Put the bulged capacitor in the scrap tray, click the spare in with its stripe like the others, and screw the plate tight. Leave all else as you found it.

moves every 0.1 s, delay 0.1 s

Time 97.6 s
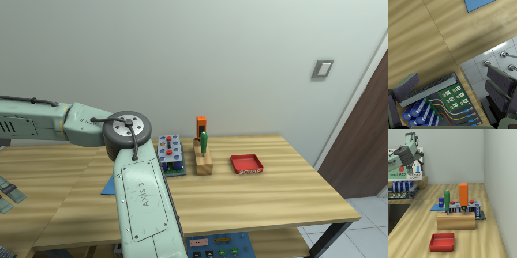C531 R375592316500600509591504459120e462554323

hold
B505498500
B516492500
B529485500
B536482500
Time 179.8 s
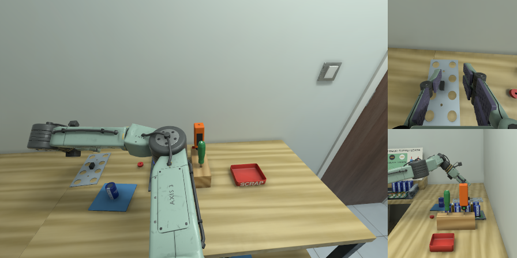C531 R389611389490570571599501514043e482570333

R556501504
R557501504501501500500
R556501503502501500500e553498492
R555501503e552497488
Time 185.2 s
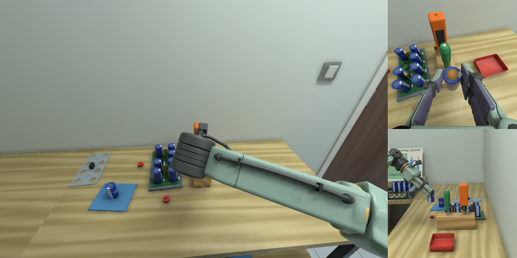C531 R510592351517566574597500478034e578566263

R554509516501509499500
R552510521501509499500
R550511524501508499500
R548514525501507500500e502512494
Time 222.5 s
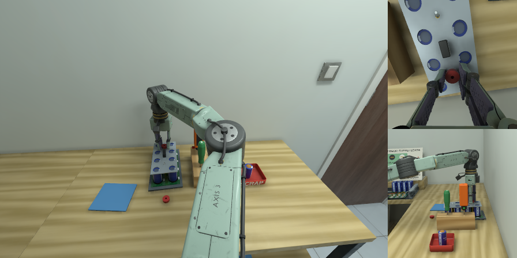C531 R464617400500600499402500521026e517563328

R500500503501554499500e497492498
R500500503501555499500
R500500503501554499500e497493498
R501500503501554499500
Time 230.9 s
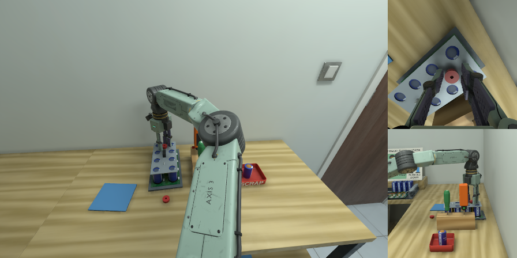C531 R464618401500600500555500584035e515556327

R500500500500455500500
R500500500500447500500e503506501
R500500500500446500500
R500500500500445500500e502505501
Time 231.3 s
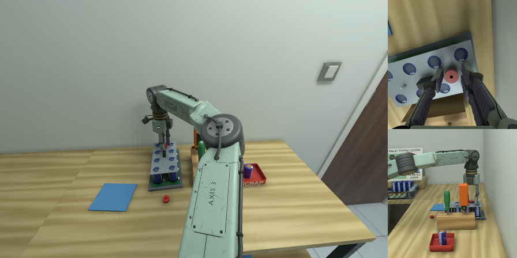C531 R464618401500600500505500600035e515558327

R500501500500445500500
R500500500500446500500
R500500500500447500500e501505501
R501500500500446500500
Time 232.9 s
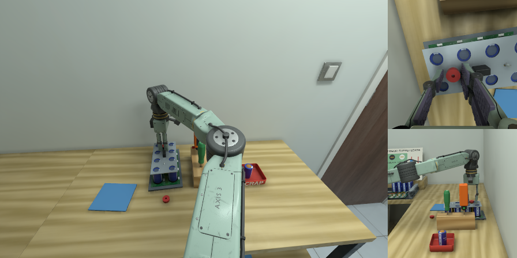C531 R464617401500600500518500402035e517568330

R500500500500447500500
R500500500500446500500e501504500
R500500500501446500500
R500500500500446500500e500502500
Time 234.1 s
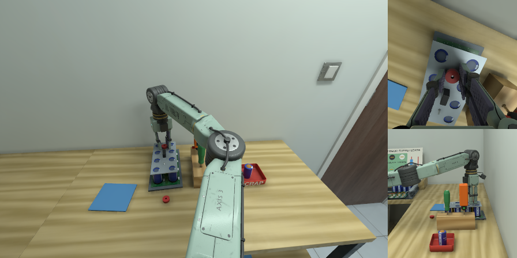C531 R464618401500600500591500542027e518572330

hold
R500500500500523500500e500496499
R500500500500546500500
R500500500500554500500e500496499
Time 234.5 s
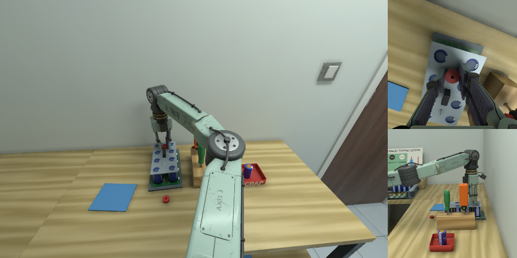C531 R464618401500600500595500530026e518571330

R500500500500553500500
R499500500500554500500
R499500500500555500500e500496499
R499500500500555500500
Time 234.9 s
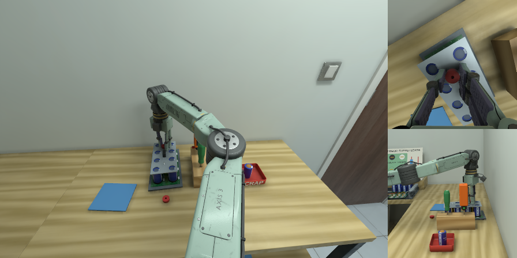C531 R464617401500600500588500452026e518570330

R499500500500555500500e500496499
R498500500500554500500
R498500501500554500500e498495499
R498500501500554500500
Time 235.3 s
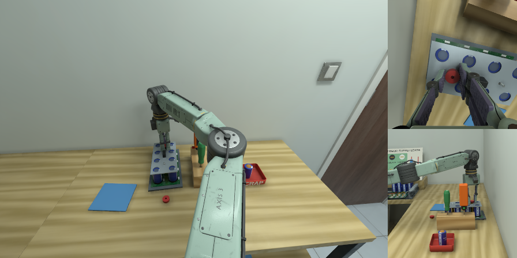C531 R464618401500600500515500401026e518568329

R498500501500554500500e498495499
R498500502500553500500
R498500502501553500500e498494499
R498500502501555501500
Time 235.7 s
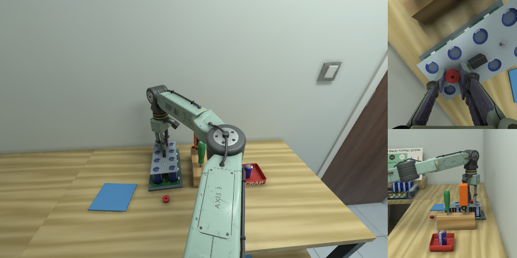C531 R464618401501600499447500415026e517567329

R498500502501556501500e499493499
R498500502501555500500
R498500502501554500500
R499500502501555500500e499494499
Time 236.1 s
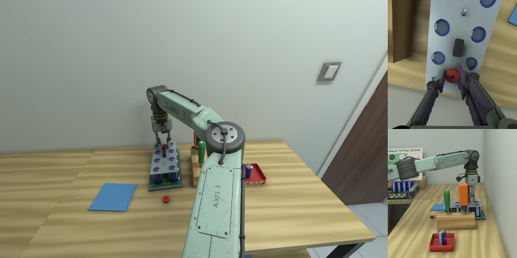C531 R464618401500600499402500480026e517564329

R499500502501554500500
R499500503501554500500e498493498
R499500503501553499500
R499500503501554499500e497493498
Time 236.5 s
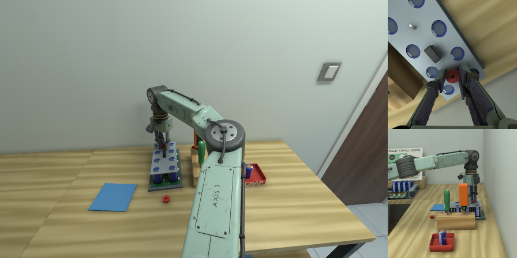C531 R464618401499600499419500559026e517562328

R499500502501555500500
R500500502501554500500e498491498
R500500502501555500500
R500500502501554500500
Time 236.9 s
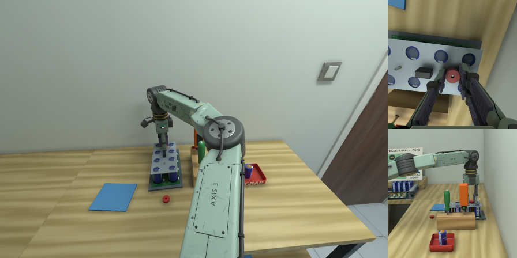C531 R464618401500600499486500599026e516559327

R500500502500550499510e496494498
R500500502500533499509
R500500502501514500500
hold
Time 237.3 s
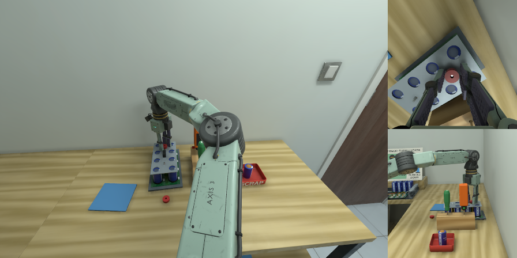C531 R464618401500600499552500585033e515557327

hold
hold
hold
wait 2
R500500499500479500500
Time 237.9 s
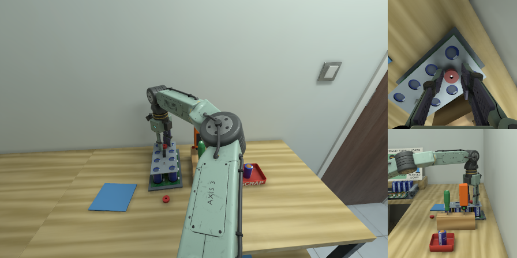C531 R464618401500600500555500584035e515557327

R500500499500457500500e501504502
R500500500500450500500
R500500501500448500500
R500500500500448500500e501506502
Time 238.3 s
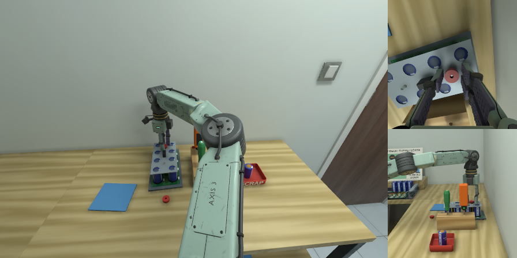C531 R464618401500600500508500600035e516558327

R500501500500448500500
R500500500500448500500e501504501
R500500500500448500500
R500500500500448499500
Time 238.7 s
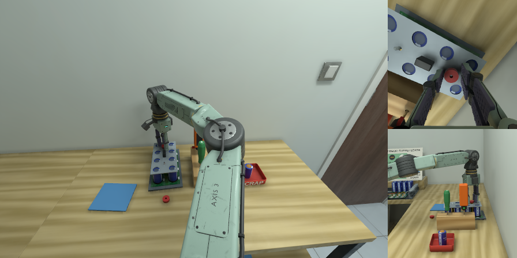C531 R464618401500600500428500570035e517562328

R501500500500448500500e501505501
R500500500500449500500
R500500500500449500500
R500501500500449500500e500505502
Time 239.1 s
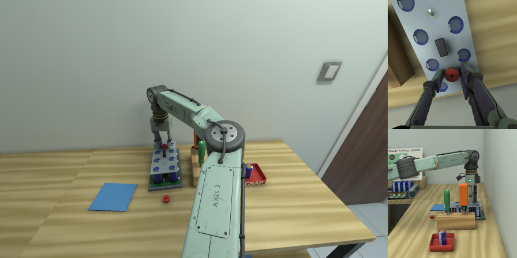C531 R464618401500600500400500508035e517564328

R500500501500449500500
R500499500500448500500e499501501
R500500500500448500500
R500500500500449500500
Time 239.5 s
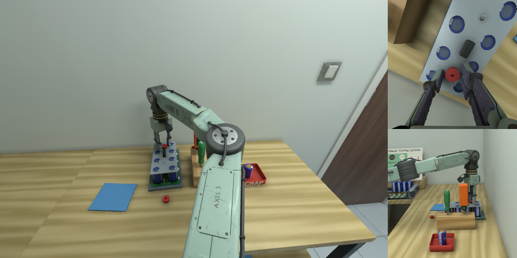C531 R464618401500600500423500436035e517566329

R500501500500448500500e500503501
R500500500501448500500
R500500500501448500500
R500500500500447500500e500504501
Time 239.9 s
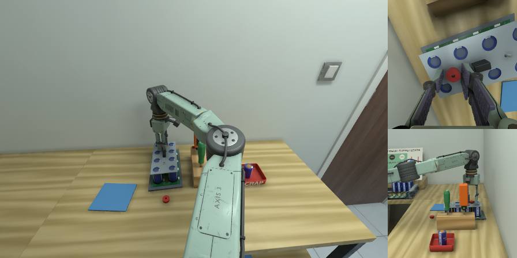C531 R464618401500600500489500401035e518567329

R500501500499448500500
R500500500500449500500e499501501
R500500500500448500500
R500499500500449500500
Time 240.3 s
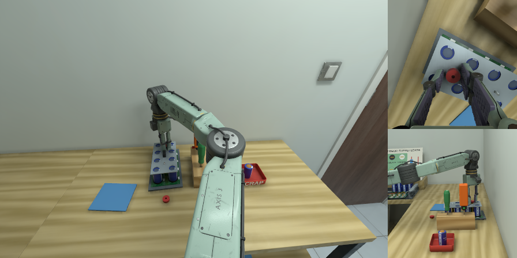C531 R464618401500600500563500422035e518569330

R500500500500452500482e501503500
R500501500500468500500
R500500500500486500500
hold
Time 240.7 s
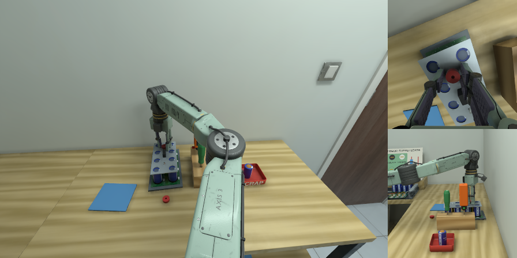C531 R464618401500600500597500476029e518570330

hold
hold
hold
R500500500500522500500
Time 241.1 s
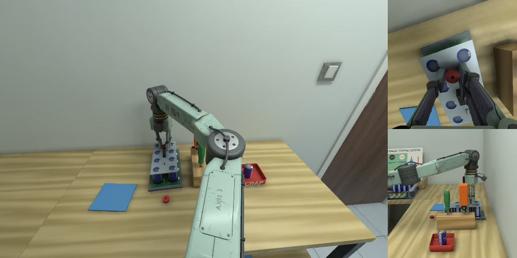C531 R464618401500600500598500479026e517571330

R500500500500543500500e501495498
R499500500500551500500
R499500500500552500500
R499500500500551500500e500497499
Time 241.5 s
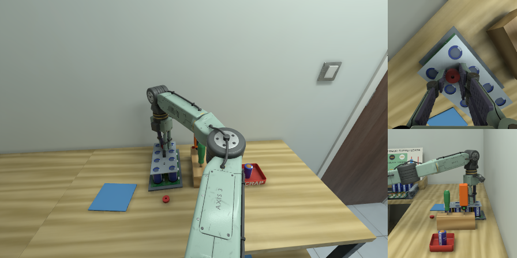C531 R464618401500600500575500434026e518569330

R499500500500551500500
R498500500500552500500e499495499
R498500501500551500500
R498500501500551500500
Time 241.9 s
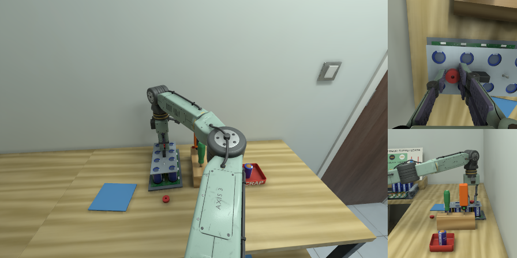C531 R464618401500600500507500400026e518568329

R498500501500552500500e498494499
R498500501501551500500
R498500502501552500500
R498500502501552500500e499496499
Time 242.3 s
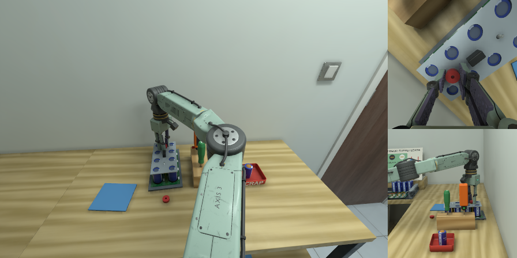C531 R464618401500600500436500423026e518566329

R498500502501552500500
R498500502501552500500e498494499
R498500503501552500500
R499500503501551500500e498493499
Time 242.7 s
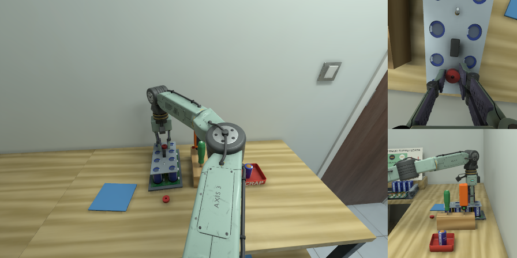C531 R464618401500600499400500490026e517564329

R499500503501552500500
R499500502501551500500
R499500502501552500500e498492498
R499500502501554500500
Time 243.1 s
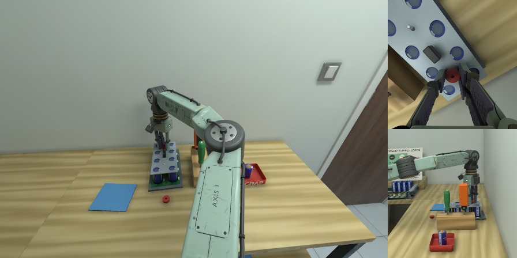C531 R464618401500600499421501561026e517563328

R500500502501554500500
R500500502501554500500e498493499
R499500502500553500500
R499500502500553500500e495492499
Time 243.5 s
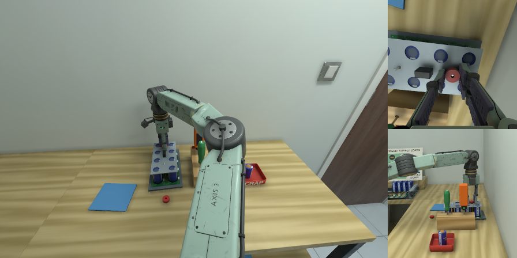C531 R464618401500600500496500600027e516559327

R500500502500550500500
R501500501501531500500
R500499502501512500500
R500499502
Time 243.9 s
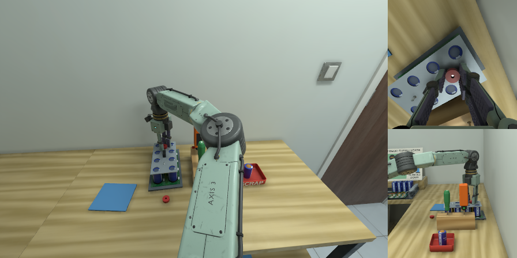C531 R464618401500600500548500588026e516557327

hold
R500499502500500500512
hold
hold
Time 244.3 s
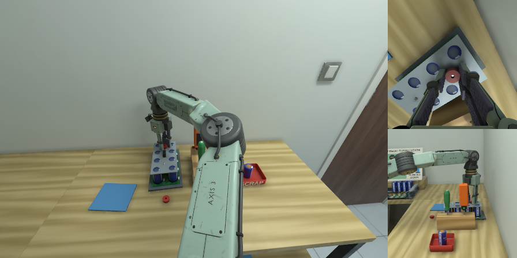C531 R464618401500600499550501586026e515557327

hold
hold
hold
R500498500
R500491500
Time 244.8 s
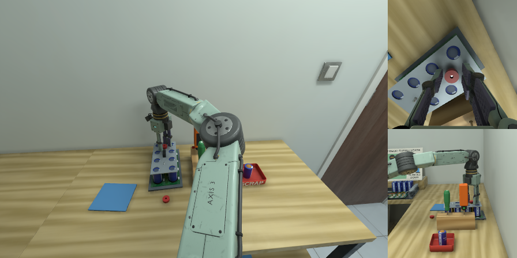C531 R464618401500600500550500586038e515557327

R500484497501497500506
R502479485500481500500
R505479471500464500500
R507486459500455500500e537500487
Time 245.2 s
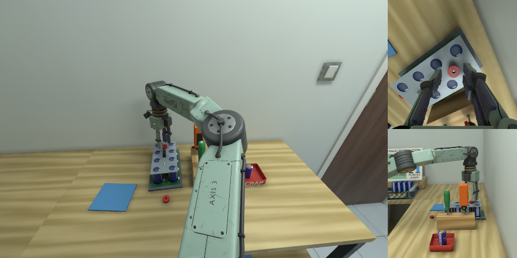C531 R464612398500600500540500592044e517555325

R508495451499453500500e542511487
R508500450499453500500e539512486
R508500449499453500500e535507484
R508500448499453500500e532506483
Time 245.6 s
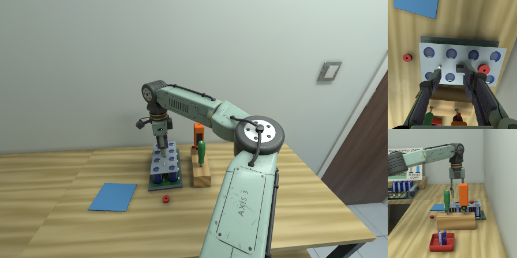C531 R467608379500600501473499596044e534556319

R508501448499453500500e529509484
R508502448499453499500e527511484
R507504450499454499500e523507484
R506518460498453500500e519513489
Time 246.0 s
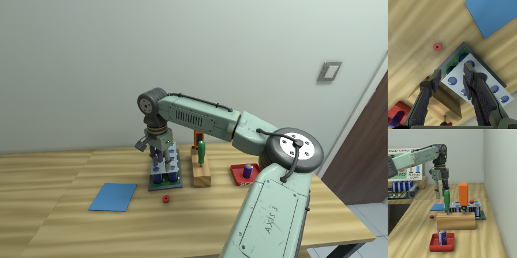C531 R470608357500600502418499557044e547559311

R504534473498452500500e515525496
R502547486498452500500e509535503
R500546495499457499500e505535506
R500529499500474500500e503522503
